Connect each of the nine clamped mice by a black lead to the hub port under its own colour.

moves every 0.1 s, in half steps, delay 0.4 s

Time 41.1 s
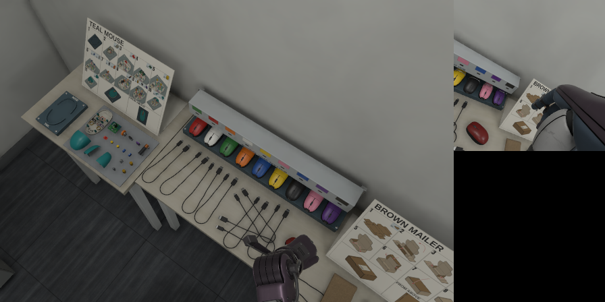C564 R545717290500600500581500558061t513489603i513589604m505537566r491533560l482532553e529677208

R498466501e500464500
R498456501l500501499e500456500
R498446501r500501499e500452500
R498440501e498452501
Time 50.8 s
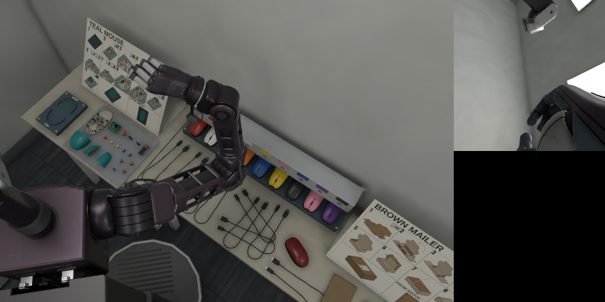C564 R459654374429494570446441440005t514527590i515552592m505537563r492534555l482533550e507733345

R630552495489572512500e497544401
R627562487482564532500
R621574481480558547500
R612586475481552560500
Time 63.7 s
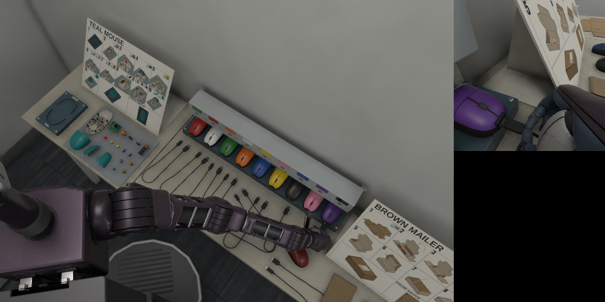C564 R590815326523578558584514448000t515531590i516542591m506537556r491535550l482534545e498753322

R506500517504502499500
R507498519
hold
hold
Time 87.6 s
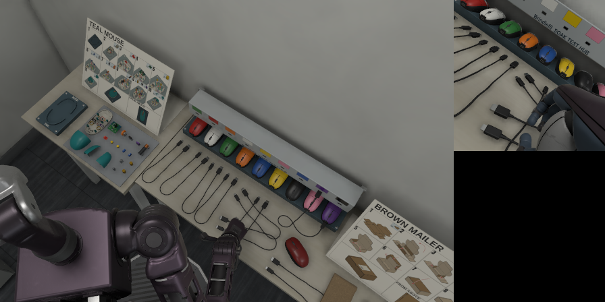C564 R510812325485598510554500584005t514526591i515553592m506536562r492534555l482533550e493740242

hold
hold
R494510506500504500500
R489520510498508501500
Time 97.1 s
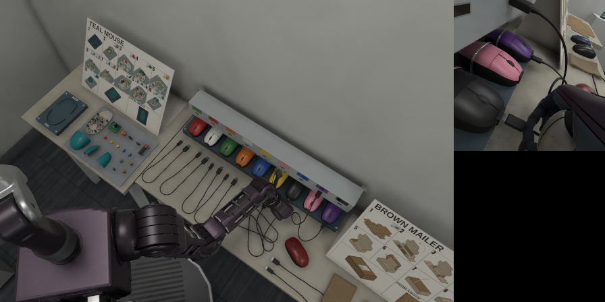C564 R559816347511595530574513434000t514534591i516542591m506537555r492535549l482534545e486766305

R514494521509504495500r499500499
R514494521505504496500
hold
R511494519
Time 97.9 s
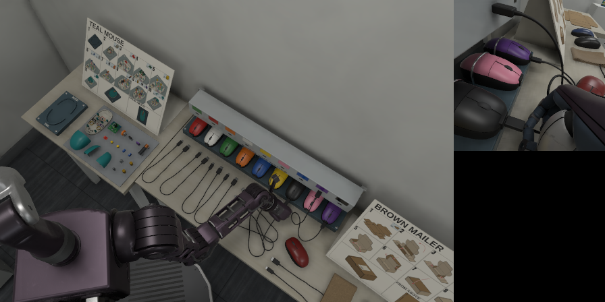C564 R559816349521588542572515433000t514534590i516542591m506538554r491535548l482535544e481767303

R497500499t500489501i498513500m500499506r500499503l501498504
R497498499t500487501i498516501m500499507r500499506l501498506
R494494496t501487501i498515501
R490484491t500493500i499508500r500499504
R484470484t500498500i500502500l500500501
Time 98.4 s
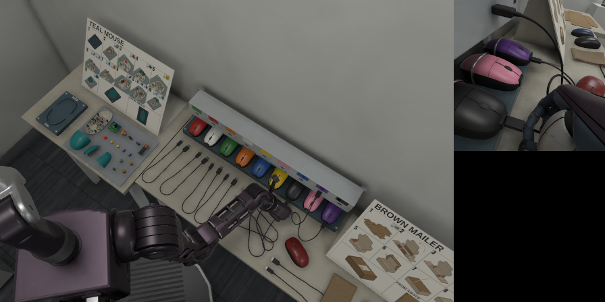C564 R559816349521588543572515433000t514534590i516542591m506537555r491535549l482535544e481768302

R479460482500496500500i500499500
R469464483497476499500
R456478484497454497500
R443490484496438495500
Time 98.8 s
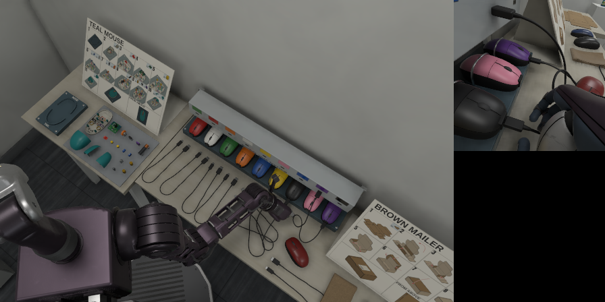C564 R559815348521588542572515433015t514520591i514559591m506536562r491534555l482533550e480768302

R436498482496432495500
R433502483496428495500e503478387
R435504485496428495500e527464378
R433506485498426494500e561446371
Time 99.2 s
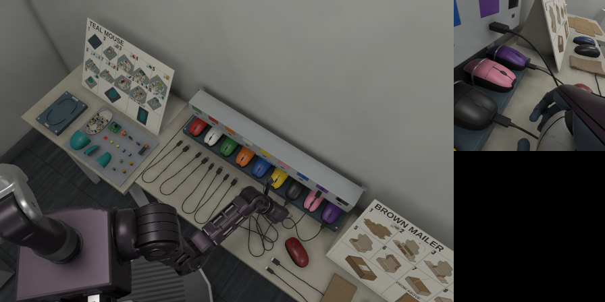C564 R553809345516589544581514443014t514521591i514558591m506536562r491533556l482533550e476768294

R433506485498426494500e586430377
R431506484498426494500e588424395
R431506484501426496500e578426420
R431506484502428495500e572430441
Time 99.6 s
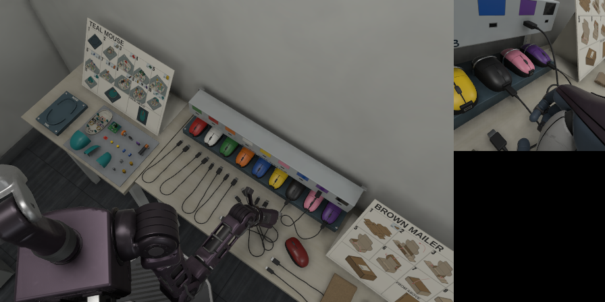C564 R541809342499590544598509483014t514521591i514558591m506536562r491533556l482533550e476765273

R431504486502428495500
R432504488502428493500
R437506488502430493500
R444516492501442496500
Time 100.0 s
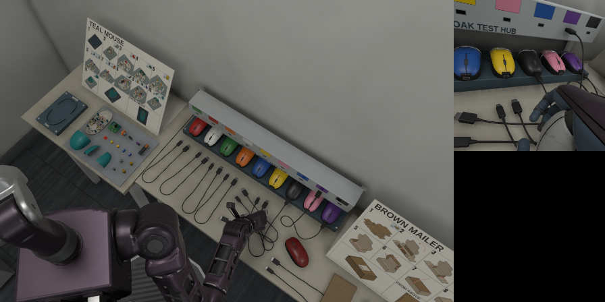C564 R528810339483591539595505530014t514521591i514558591m506536562r491533556l482533550e490753253

R456524496501458497500
R472532504500476500500
R483532506
R492524507
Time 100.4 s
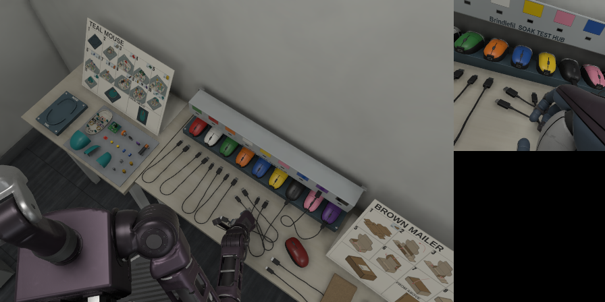C564 R515811336471591529572501569014t514521591i514558591m506536562r491533556l482533550e503741247

hold
hold
hold
R491512505499498498500
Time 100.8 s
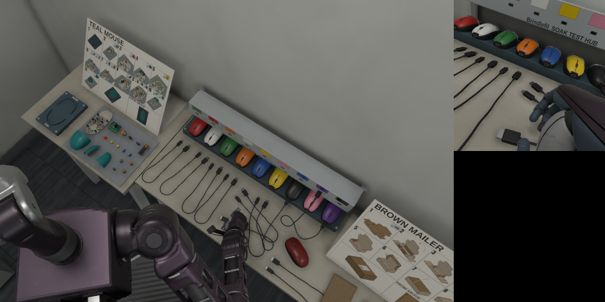C564 R509816335467591523558500582014t514521591i514558591m506536562r491533556l482533550e509739251

R487526511499494498500
R487534511
R493528509
R497518503
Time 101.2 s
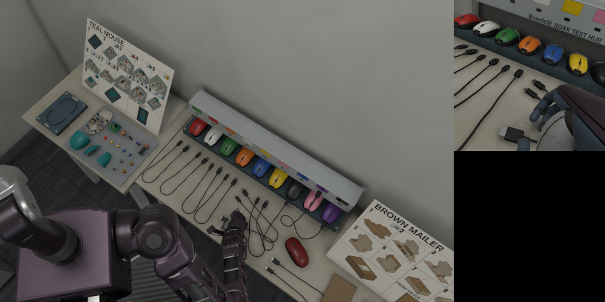C564 R509818336467591523558500582014t514521591i514558591m506536562r491533556l482533550e509740251

R498508501
hold
hold
Rt500504500i501495500
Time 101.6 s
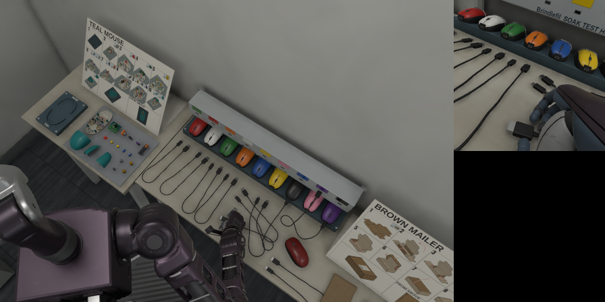C564 R507823337467592522555500583014t514521591i514558591m506536562r491533556l482533550e508743254

hold
hold
Ri500495500
Rt499502500i500495500
Rt499502500
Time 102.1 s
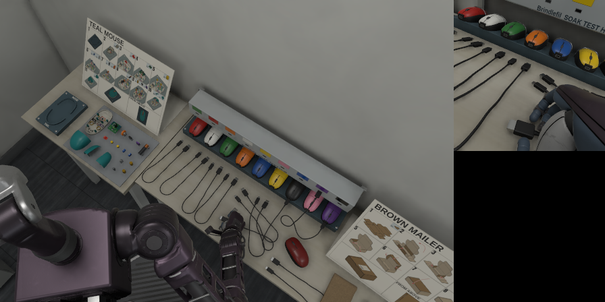C564 R507824337467592522555500583013t515521591i514557591m506536562r491533556l482533550e508744255

Rt500503498i501497498
Rt501513494i503488493m500500498r500501498l500500498
Rt502521488i504481486m500500497r500500497
Rt502518490i502483488l501500498
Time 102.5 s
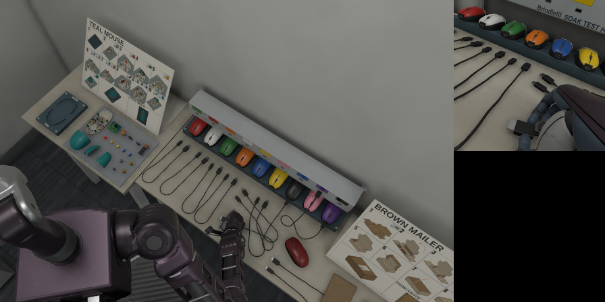C564 R507824337467592522555500583007t515524590i515551592m506536562r491533556l482533550e508744255

Rt502516492i498486491m500500497r500500498l501501498
Rt501512495i500489494m500500497r500500498
Rt501513494i502487493r500500498l500500498
Rt500512494i502489494m500500497r500500498l500500498
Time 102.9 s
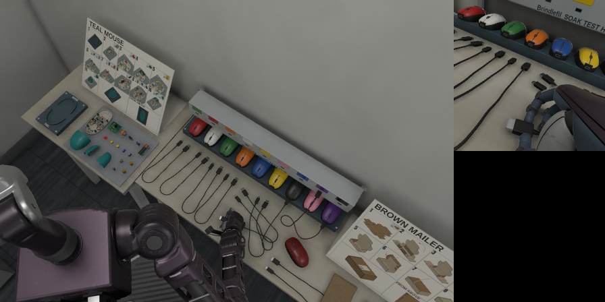C564 R507824337467592522555500583005t515526590i521549591m506536561r491534554l482533549e508744255

Rr500500498
Rm500500497r500500498l500500498
Rt501513494i502488493r500501498l500501498
Rl502497503
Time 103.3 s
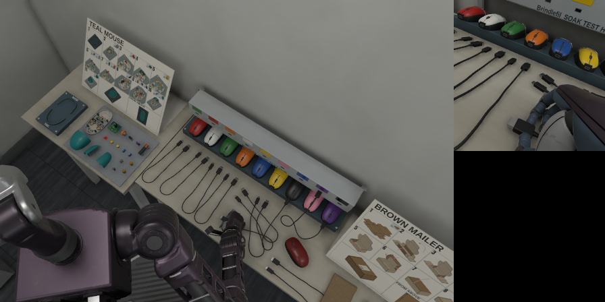C564 R507824337467592522555500583005t516526590i517550591m506537557r492534552l482534547e508744255

hold
Rt502513494
Ri494488492r500500499l502498503
Rt504512494
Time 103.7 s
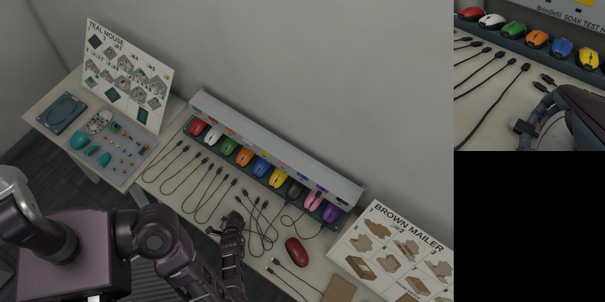C564 R507824337467592522555500583005t515526590i517550592m506537554r492534549l482534544e508744255

hold
hold
hold
hold
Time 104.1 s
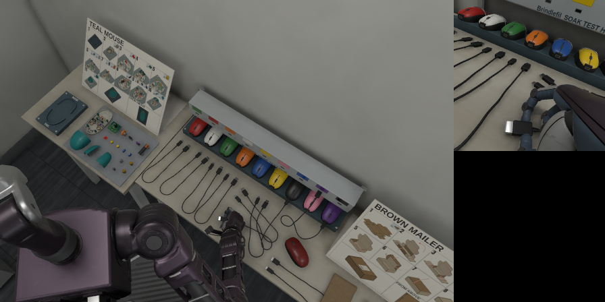C564 R507823337467592522555500583004t514526590i523549591m506537554r492534549l484530548e508744255

hold
R496488501
R498474501
R506456500500506500500
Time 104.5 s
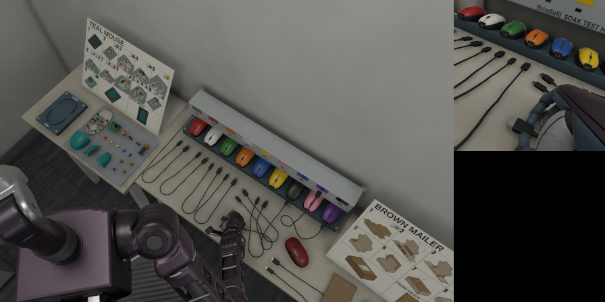C564 R507824337467592522555500583005t517526590i516549591m506537554r492534548l484529549e508744255

R519444500500512500500
R544436497500528500500
R566430496500542500500
R582424492500554500500
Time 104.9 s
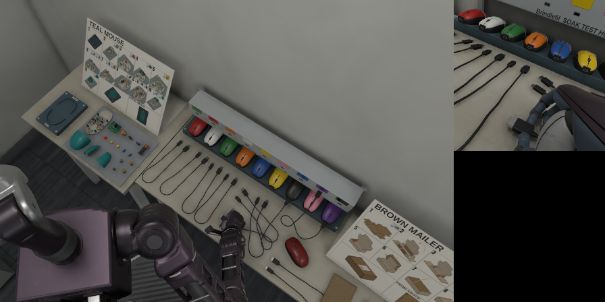C564 R507821337467592522556500583005t517525590i516549591m506537554r492534548l484529549e508743254

R587422493502558499500e467500478
R588420492501560497500
R591422494499560498500
R595428492499560498500
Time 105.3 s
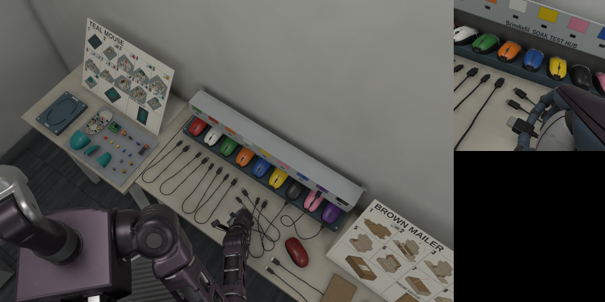C564 R517809336471592528571500571005t517525590i516549591m506537554r492534548l484529549e506739248

R599436493500560500500
R606454493500558500500e515526537
R613466494500558500500e526528550
R616478493499560498500e531528559
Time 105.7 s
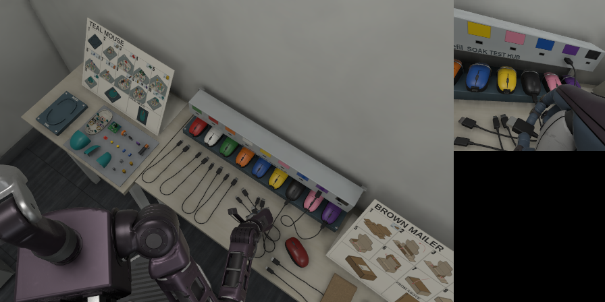C564 R534794335484592537592500539005t517525590i516549591m506537554r492534548l484529549e501740245

R616482493499560498500e535528568
R616490493499560498500e539524575
R618498492499558498500e542520583
R614510494499558498500e544514588
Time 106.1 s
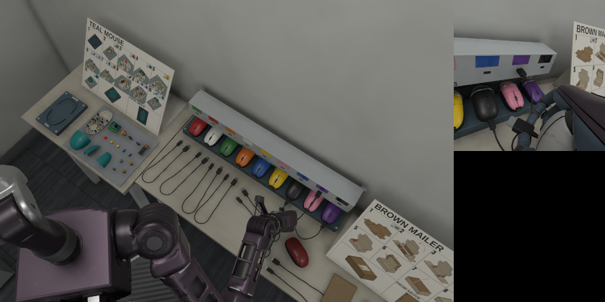C564 R555785333498591541600501502005t517525590i516549591m506537554r492534548l484529549e503744251

R605518497499554498500e542508589
R583520507499540498500
R561518517499526498500
R540516524
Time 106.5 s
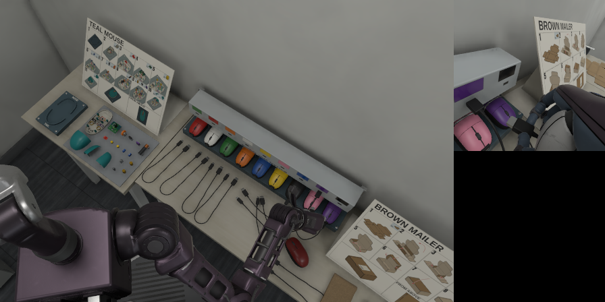C564 R578784331514591538594501465005t517525590i516549591m506537554r492534548l484529549e509749264

R526512527
R513506519
R503502509499500498500
hold
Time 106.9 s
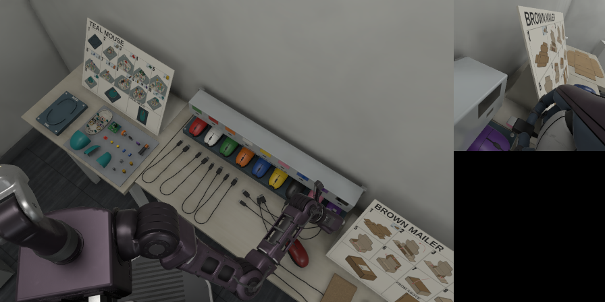C564 R593788332523591534582501443005t517525590i516549591m506537554r492534548l484529549e516750279

hold
hold
hold
hold
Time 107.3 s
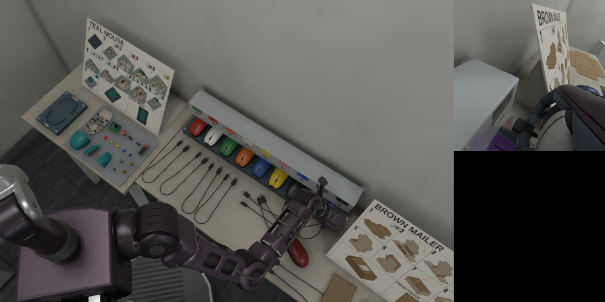C564 R596789335524591533582500442005t517525590i516549591m506537554r492534548l484529549e518749284

R496498501
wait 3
R499502504492498496500
R503504508489496493500
R503502509489496493500
R503502508
R502498506
R502498506
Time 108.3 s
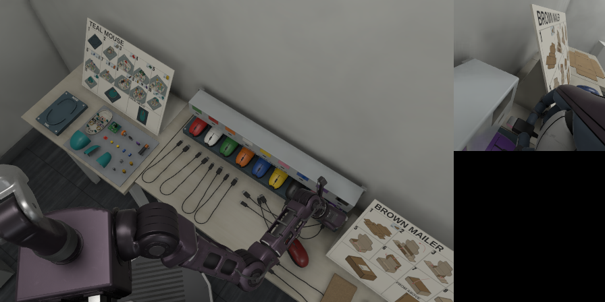C564 R596789335524591532582499443005t517525590i516549591m506537554r492534548l484529549e518749284

R503498508500502500500
R503500508
R503498509500506500500
R501498510500510500500
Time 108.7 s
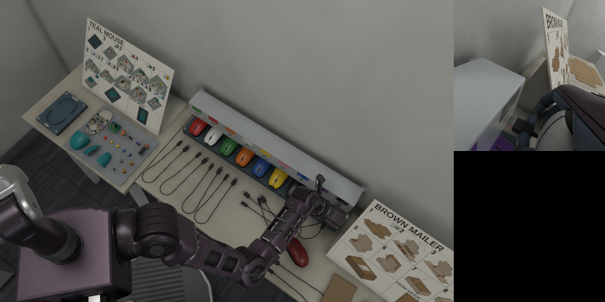C564 R597790336526592528583494444005t517525590i516549591m506537554r492534548l484529549e519749286

R502498512502512499500
R505498513502510499500
hold
hold
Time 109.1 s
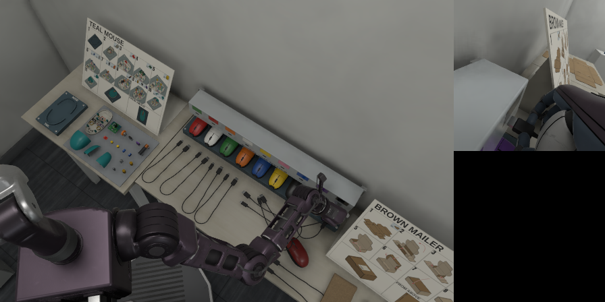C564 R598790337527592528582494443005t517525590i516549591m506537554r492534548l484529549e520749288

hold
hold
R499498504t502506497i501493496l499500500
R498498501500500500500t501500500i500499500l500501500
